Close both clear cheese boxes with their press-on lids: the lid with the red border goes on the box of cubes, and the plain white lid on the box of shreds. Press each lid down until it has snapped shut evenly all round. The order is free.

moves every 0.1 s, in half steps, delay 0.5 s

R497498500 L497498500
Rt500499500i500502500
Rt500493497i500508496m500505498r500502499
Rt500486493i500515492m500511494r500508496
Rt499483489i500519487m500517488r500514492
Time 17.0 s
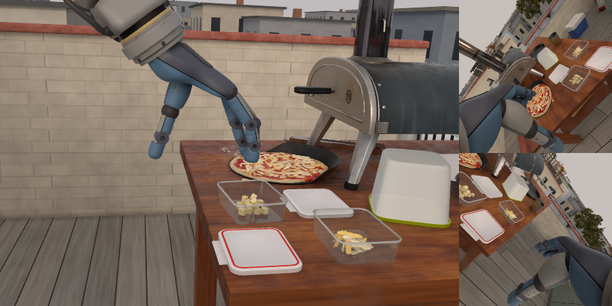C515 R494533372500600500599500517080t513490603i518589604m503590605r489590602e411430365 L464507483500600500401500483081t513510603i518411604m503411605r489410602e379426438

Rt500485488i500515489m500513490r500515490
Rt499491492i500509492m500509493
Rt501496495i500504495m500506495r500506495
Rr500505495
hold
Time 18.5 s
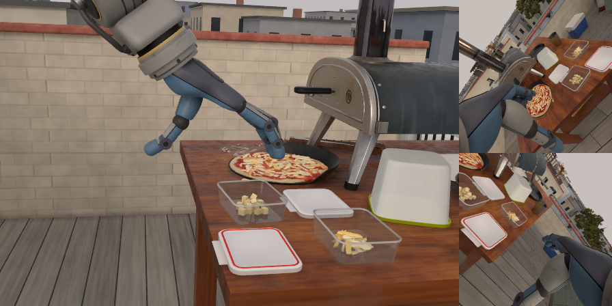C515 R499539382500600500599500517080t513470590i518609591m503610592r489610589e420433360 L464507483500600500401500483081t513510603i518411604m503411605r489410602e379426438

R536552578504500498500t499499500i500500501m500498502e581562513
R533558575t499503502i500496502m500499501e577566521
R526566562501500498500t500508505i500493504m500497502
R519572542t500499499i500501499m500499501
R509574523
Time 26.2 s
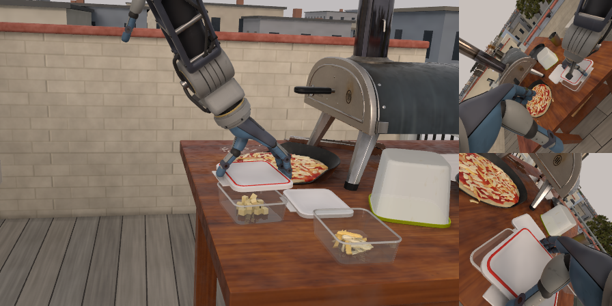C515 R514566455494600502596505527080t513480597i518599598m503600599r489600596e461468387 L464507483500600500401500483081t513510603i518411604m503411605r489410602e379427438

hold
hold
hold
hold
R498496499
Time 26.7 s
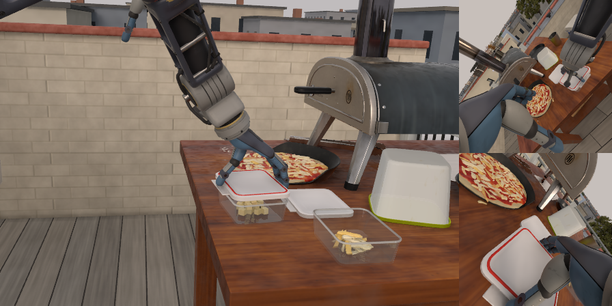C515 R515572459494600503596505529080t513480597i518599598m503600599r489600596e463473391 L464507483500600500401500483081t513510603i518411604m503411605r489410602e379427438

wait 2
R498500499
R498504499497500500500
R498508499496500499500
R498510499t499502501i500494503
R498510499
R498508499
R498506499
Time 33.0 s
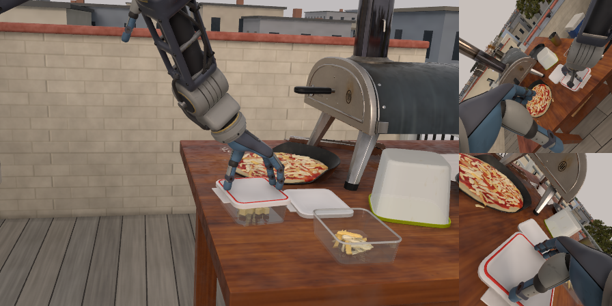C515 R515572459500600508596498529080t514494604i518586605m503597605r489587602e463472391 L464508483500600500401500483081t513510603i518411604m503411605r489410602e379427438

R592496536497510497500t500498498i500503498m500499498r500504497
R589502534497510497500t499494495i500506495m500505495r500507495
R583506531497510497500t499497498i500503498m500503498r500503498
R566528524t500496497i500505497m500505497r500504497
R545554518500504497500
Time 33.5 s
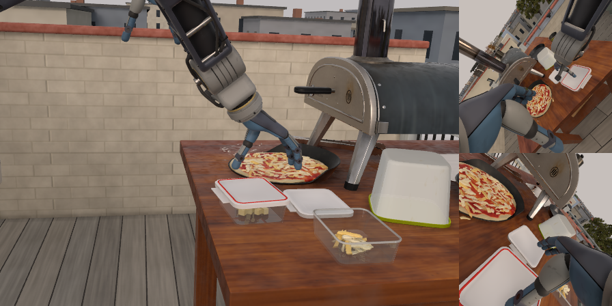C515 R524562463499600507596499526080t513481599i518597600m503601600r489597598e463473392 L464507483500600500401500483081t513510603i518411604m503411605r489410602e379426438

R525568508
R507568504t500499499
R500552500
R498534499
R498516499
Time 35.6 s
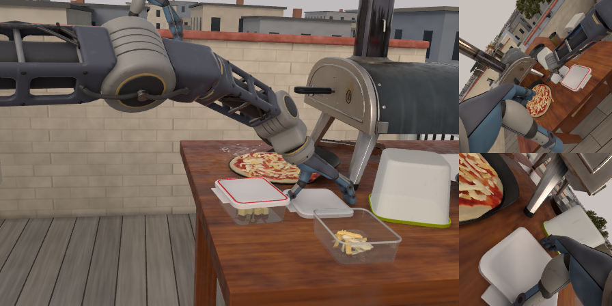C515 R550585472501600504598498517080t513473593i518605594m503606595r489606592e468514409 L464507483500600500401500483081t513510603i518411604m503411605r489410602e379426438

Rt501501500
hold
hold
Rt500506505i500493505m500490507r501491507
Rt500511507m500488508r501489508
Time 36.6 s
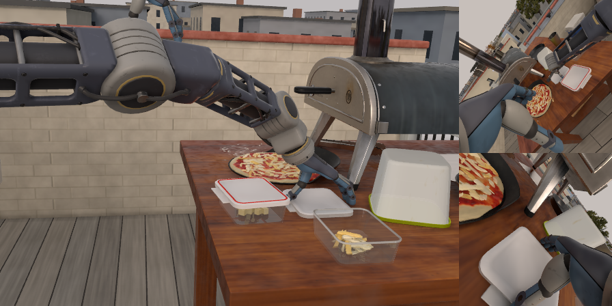C515 R550585472501600504598498517080t513474594i518603596m503603598r489602595e468514409 L464507483500600500401500483081t513510603i518411604m503411605r489410602e379426438

Rt500506503i500494503m500495502
Rt499505502i500494503
Ri500492503m500496502r500498501
Rt499502501
Ri500493503r500497501
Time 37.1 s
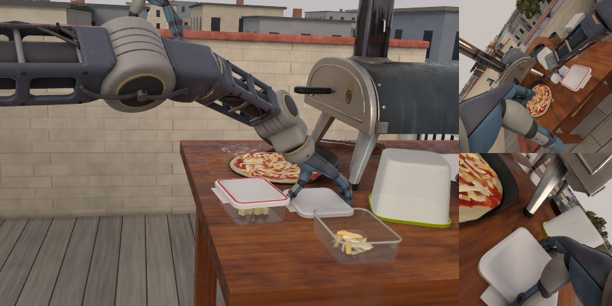C515 R550585472502600504598497517080t513475595i518598599m503600600r490597598e468514409 L464507483500600500401500483081t513510603i518411604m503411605r489410602e379426438

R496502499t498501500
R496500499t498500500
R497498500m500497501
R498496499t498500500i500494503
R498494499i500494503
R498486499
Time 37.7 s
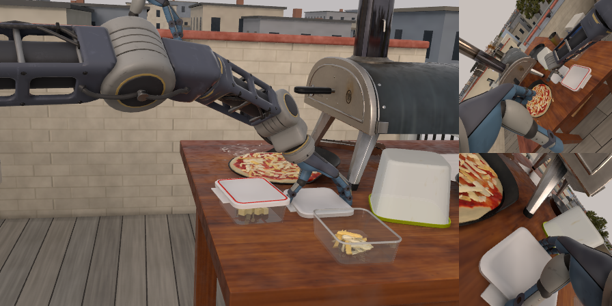C515 R550584472501600504598498517080t514479597i518598599m503598600r489597598e468514409 L464507483500600500401500483081t513510603i518411604m503411605r489410602e379426438

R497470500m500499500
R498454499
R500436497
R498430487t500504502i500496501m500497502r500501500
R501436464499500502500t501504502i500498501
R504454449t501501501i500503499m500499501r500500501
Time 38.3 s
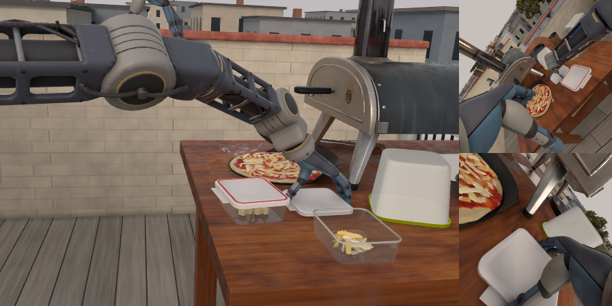C515 R550583472501600504598498517080t513477596i518597600m503597601r489596598e468513409 L464507483500600500401500483081t513510603i518411604m503411605r489410602e379426438

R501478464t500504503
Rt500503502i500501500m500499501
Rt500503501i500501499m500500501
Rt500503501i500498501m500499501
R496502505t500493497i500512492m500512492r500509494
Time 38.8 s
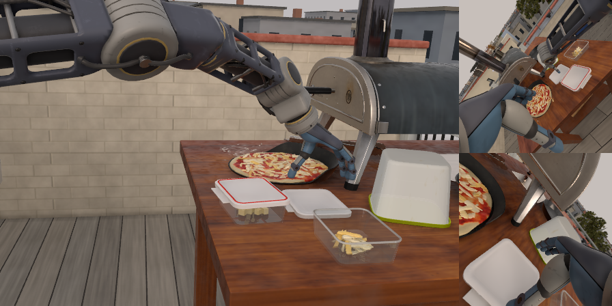C515 R550568469501600504598498517080t512481598i518590603m503594602r489596599e469501404 L464507483500600500401500483081t513510603i518411604m503411605r489410602e379426438

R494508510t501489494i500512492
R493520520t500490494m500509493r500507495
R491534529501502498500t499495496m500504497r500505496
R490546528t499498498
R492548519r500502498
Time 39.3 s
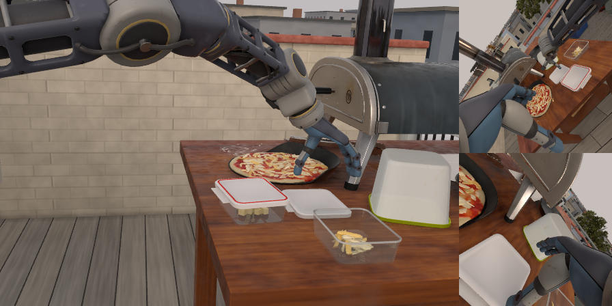C515 R551566465501600504598499517080t512485600i518593602m503594603r490595600e470497400 L464507483500600500401500483081t513510603i518411604m503411605r489410602e379426438

R495544509
R497534503
R498520499
R498506499
hold
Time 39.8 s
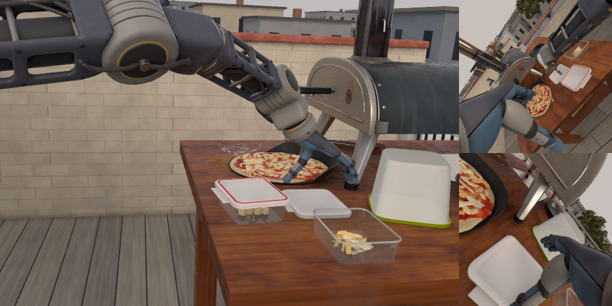C515 R549576471501600504599498516080t512474594i518605594m503606595r489606592e469506406 L464507483500600500401500483081t513510603i518411604m503411605r489410602e379426438

hold
hold
R498500499
R498504499
R498508499
R497510500
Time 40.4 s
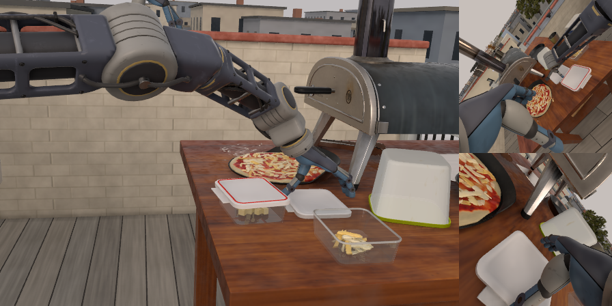C515 R549581472501600504599498516080t512473594i518605594m503606595r489606592e469510408 L464507483500600500401500483081t513510603i518411604m503411605r489410602e379426438

R497510500
R498510499
R498508499
R498508499
R497508497
R496512499
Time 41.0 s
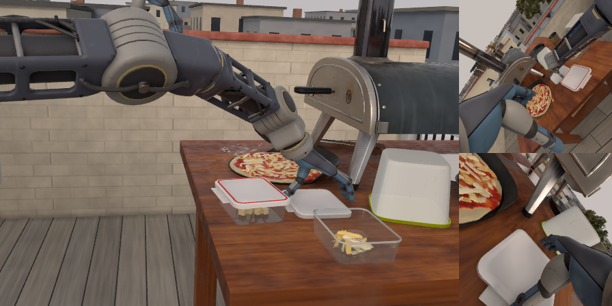C515 R549583472501600504599498516080t512473594i518605594m503606595r489606592e469511408 L464507483500600500401500483081t513510603i518411604m503411605r489410602e379426438

R497496500t500500499
hold
R498498499t500501500
hold
hold
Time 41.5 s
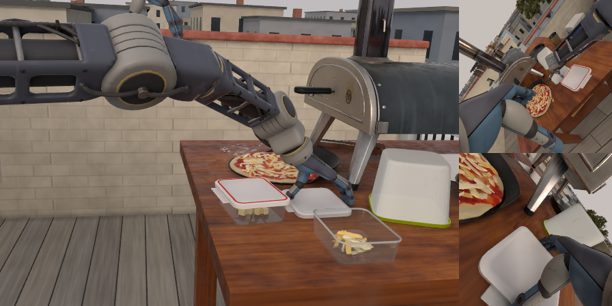C515 R549585472501600504599498516080t513473594i518605594m503606595r489606592e469513408 L464507483500600500401500483081t513510603i518411604m503411605r489410602e379426438

Rt500501501
Rt500506505i500489508m500489508r500489508
Rt500511508
Rt500509507i500497502m500498501r500494504
Rt500505502i500500499m500499498r500498501
Rt500507502i500498499m500500498r500498500
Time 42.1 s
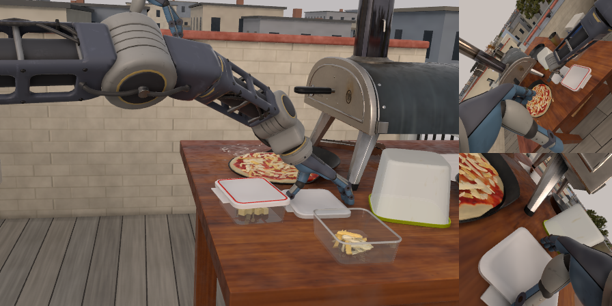C515 R549585472501600504599498516080t512473593i518605594m503606595r489606592e469513408 L464507483500600500401500483081t513510603i518411604m503411605r489410602e379426438

Rt500504500i500498500r500498501
Rt500506502
Ri500498501
Rt500505503i500496503m500498501r500497501
hold
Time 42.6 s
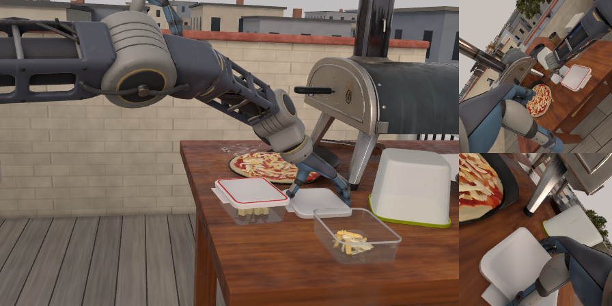C515 R549584472501600504599498517080t512476597i518600598m503601598r489598598e469512408 L464507483500600500401500483081t513510603i518411604m503411605r489410602e379426438

Ri500495502m500498501
Rt499507503i500495502m500498501r500498501
R498502499
R497500500t499506503
R498498499
R498496499
R498494499t500505502
R498484499
R498468499r500498501
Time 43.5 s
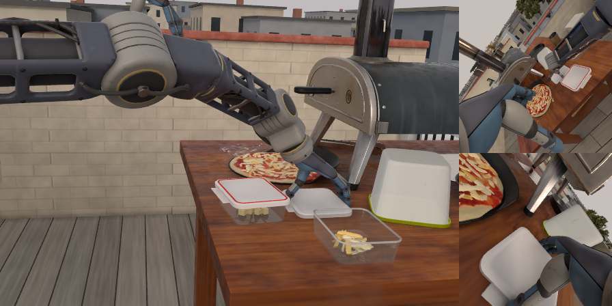C515 R549584472501600504599499517080t513479597i518599598m503599599r489598598e469512408 L464507483500600500401500483081t513510603i518411604m503411605r489410602e379426438

R498450499t499504502
R498434499r500497501
R500430484
R502438460
R507456433500500503500
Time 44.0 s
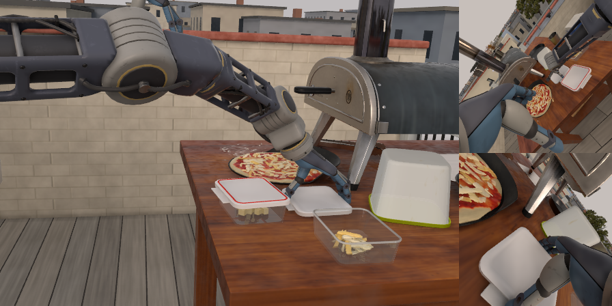C515 R549582472501600504599498516080t513479598i518599598m503599599r489598598e469511408 L464507483500600500401500483081t513510603i518411604m503411605r489410602e379426438

R510478411499500504500
R511494397499498504500
R511498394
R511498394500498503500
R513498395499498504500
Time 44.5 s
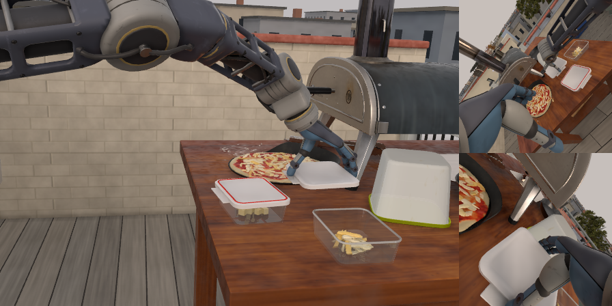C515 R550567466501600504599498516080t513479598i518598599m503599599r489598598e470499402 L464507483500600500401500483081t513510603i518411604m503411605r489410602e379426438

R512504405499500504500
R507516424499500504500
R502524452
R501526477
R500520494
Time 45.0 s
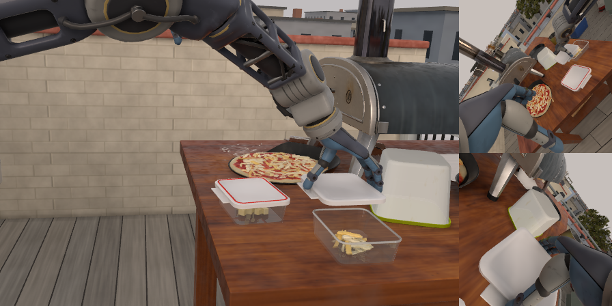C515 R554565436498600503598502518080t513479598i518598599m503599599r489598598e473488377 L464507483500600500401500483081t513510603i518411604m503411605r489410602e379426438

hold
hold
hold
hold
Rt498504501r501497501
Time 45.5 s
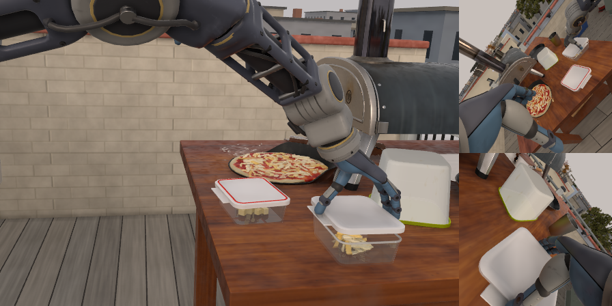C515 R555571425496600503598504518080t513479598i518598599m503599599r489598598e474489370 L464507483500600500401500483081t513510603i518411604m503411605r489410602e379426438

R497498503
hold
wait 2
R500502500501500498500
R500506500
R498508499501500498500
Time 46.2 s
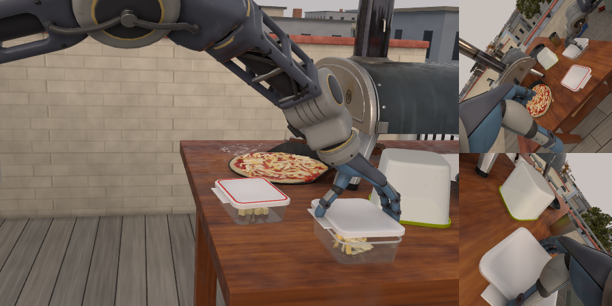C515 R555572425496600503598504518080t512480598i518599598m503599599r490598598e474490370 L464507483500600500401500483081t513510603i518411604m503411605r489410602e379426438

R497508500t499502501
R497508500
R498506499
R498504499
R498504499
hold
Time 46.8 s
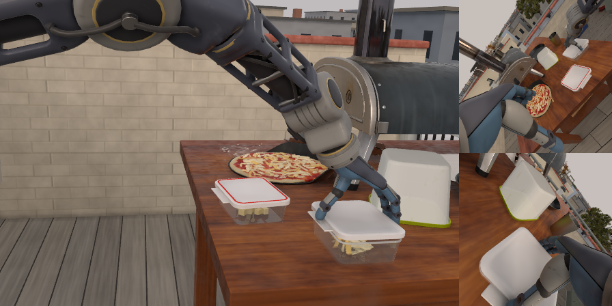C515 R555573425497600504598503518080t512480598i518599598m503599599r490598598e474491370 L464507483500600500401500483081t513510603i518411604m503411605r489410602e379426438

hold
hold
Rt499502501i500497502m500499501r500498501
Rt500501500i500499500m500499500r500499500
Rt500499499i500501499m500501499r500501499
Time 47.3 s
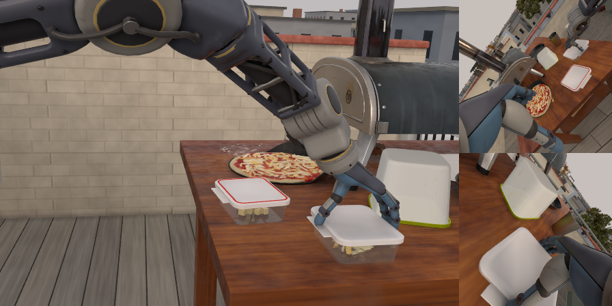C515 R555575425497600504598502518080t513479598i518599598m503599599r490598598e475492371 L464507483500600500401500483081t513510603i518411604m503411605r489410602e379426438

Rt500497498i500503497m500503497r500503498
Rt498496498i500504497m500505497r500504497
Rt498496498m500504498
R497498500t500498498m500502499
Rm500501499r500503498
R497496500
R498488499i500501500
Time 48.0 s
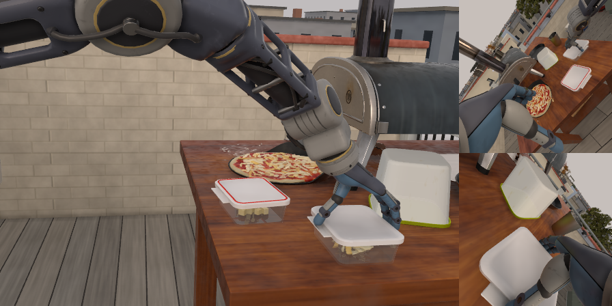C515 R555575425497600504598503518080t513476596i518602596m503602597r490601596e475492371 L464507483500600500401500483081t513510603i518411604m503411605r489410602e379426438

R498480499501500498500t500503502i500496503m500496503r500496503
R497474503505500497500t500504503
R495472506510500495500t500506505i500489507m500491507r500490507
R496476505507500495500t500510506i500488507m500489507r500488507
R498486499t500509505i500488507m500488506r500488506
R498492499t500507503i500489504m500488503r500489503
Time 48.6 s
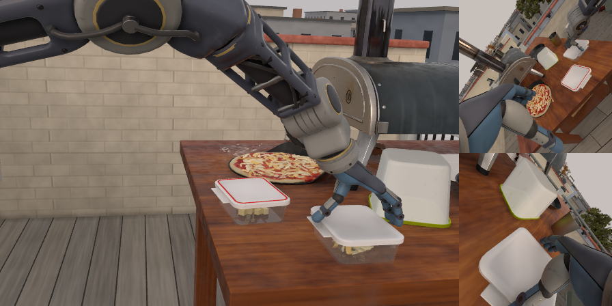C515 R555574425497600504598502518080t513474594i518604595m503604596r490605593e474492370 L464507483500600500401500483081t513510603i518411604m503411605r489410602e379426438

Rt500497499i500496502m500495501r500496501
Rt500490494i500497501m500496500r500496500
Rt500501500i500497501m500499500
Rt500519506i499490502m500497501
R498502499t500508504i500499500m500499500
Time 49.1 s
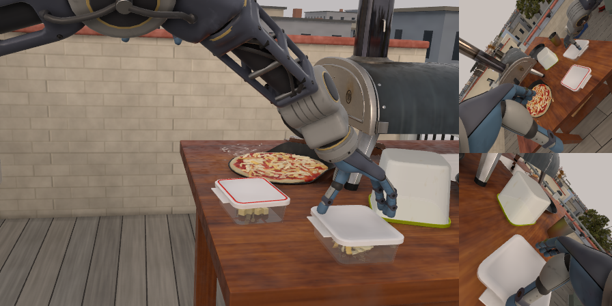C515 R555569426500600508598499518080t513485601i518589604m503590605r490590602e473488369 L464507483500600500401500483081t513510603i518411604m503411605r489410602e379426438

R498504499t500501501
R497504500t500502501
R497506500t500504501
R497510500
R497510500
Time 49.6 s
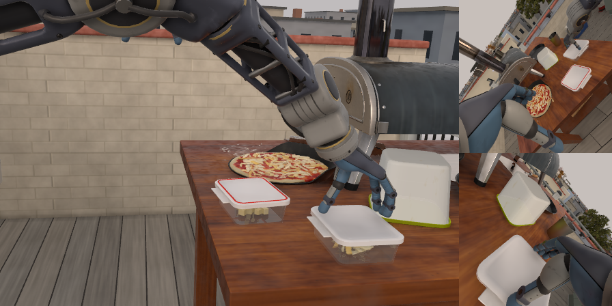C515 R555569426500600508598499518079t512491603i518580607m503584606r490584602e473487369 L464507483500600500401500483081t513510603i518411604m503411605r489410602e379426438

R497508500
R497508500
R497512500
hold
R496514499t500502501
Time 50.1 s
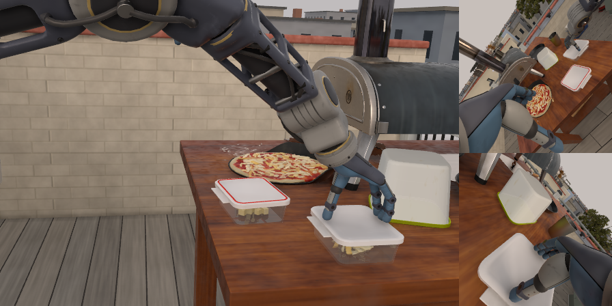C515 R555571426500600508598498518077t512494604i518584606m503584605r490584602e473489369 L464507483500600500401500483081t513510603i518411604m503411605r489410602e379426438

R496516499m500502502
hold
R493518499t500503501
R493520499m500503501
Rt501503500
Rt501504500m500504501
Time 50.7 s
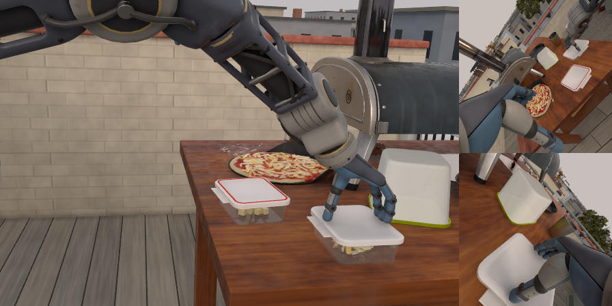C515 R556572426501600508598497518078t512493604i518584606m503583604r490584602e474489370 L464507483500600500401500483081t513510603i518411604m503411605r489410602e379426438

hold
hold
Rt501505501m501505501
hold
hold
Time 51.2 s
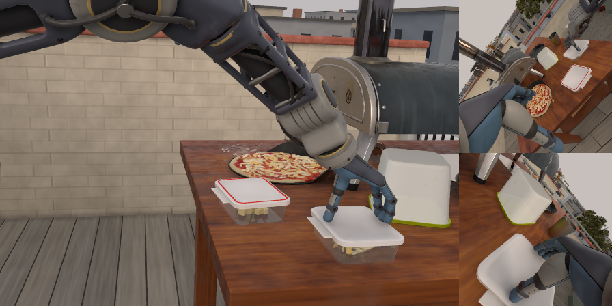C515 R556572426502600508598497518077t512493604i518584606m503582605r490584602e474489370 L464507483500600500401500483081t513510603i518411604m503411605r489410602e379426438

Rt501506502
Rm500505501
Rm500506501
Rt501506502
hold
R496516499t501503501i500503499m500509500r500503500
R496506499m501510500
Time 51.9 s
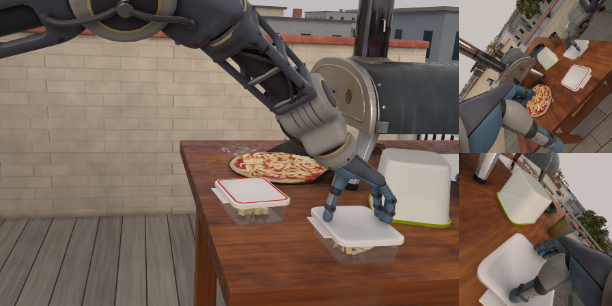C515 R556572426502600508598497518077t512493604i518584606m503583605r490584602e474489370 L464507483500600500401500483081t513510603i518411604m503411605r489410602e379426438

R496490499t501497499i500507498m501514498r500508499
R496462499t501491496i500508497m500515496r500508497
R493436499t500492497i500505498m500505498r500506498
R478424495t499487494i500510494m499506494r500507496
R462426489i500506496m500499497r500506497
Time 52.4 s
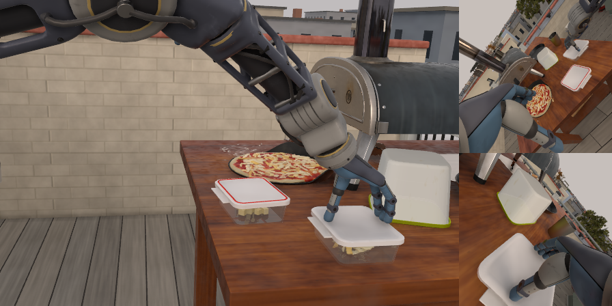C515 R556572426501600508598497518078t513495605i518585605m503587605r490586602e474489370 L464507483500600500401500483081t513510603i518411604m503411605r489410602e379426438

R436438480t500489494i500509494m500504495r500509494
R415452473t500495497i500504497m500501498r500506496e447408479
R407462471t497494496i500506496m500505496r500507495
R405466472t499495496i500506496m500505496r500506496
R405466469t500496496
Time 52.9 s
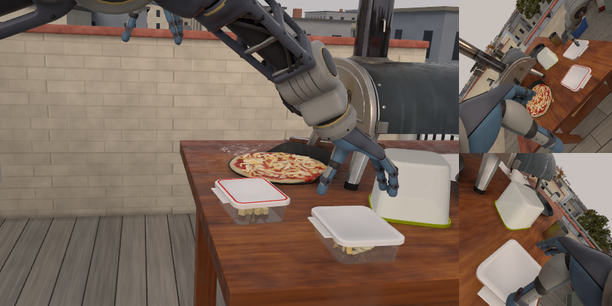C515 R552557425500600508598498518080t513483600i518597600m504601600r490597598e469478366 L464507483500600500401500483081t513510603i518411604m503411605r489410602e379426438

R404466471t501496496i500504496m500504496r500504496
R404468471t501497497m500503498
R408468472t500497497i500503497m500503498r500503497
R420472477
R434478478t500498498m500502499
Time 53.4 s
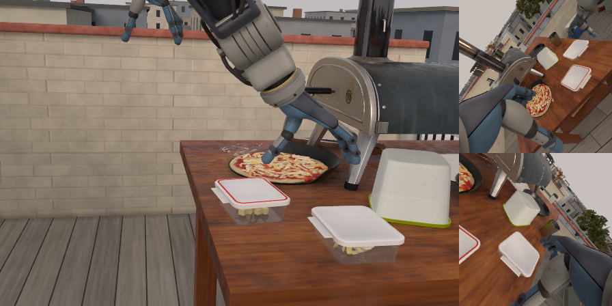C515 R530547419500600508598498518080t512474594i518605594m504606595r490606592e457459362 L464507483500600500401500483081t513510603i518411604m503411605r489410602e379426438

R453484484m500501499e460476495
R470490493
R485496496
hold
hold
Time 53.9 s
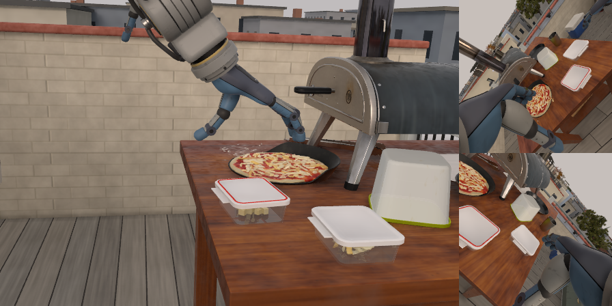C515 R507539411500600508598498518080t512470590i518609590m504610592r489610588e436441360 L464507483500600500401500483081t513510603i518411604m503411605r489410602e379426438

hold
R497498500
hold
hold
hold
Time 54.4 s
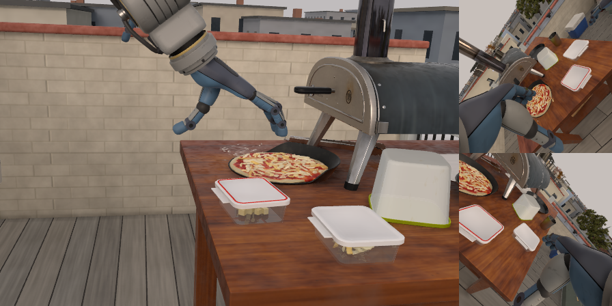C515 R502538409500600508598499518080t513469589i518610590m504611591r489611588e430437360 L464507483500600500401500483081t513510603i518411604m503411605r489410602e379426438

hold
hold
hold
hold
hold
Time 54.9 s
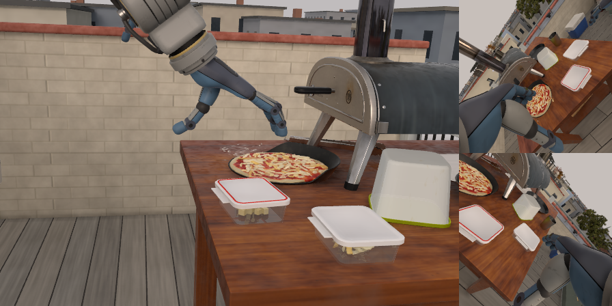C515 R502538410500600508598499518080t513469589i518610590m504611591r489611588e430437360 L464507483500600500401500483081t513510603i518411604m503411605r489410602e379426438

hold
hold
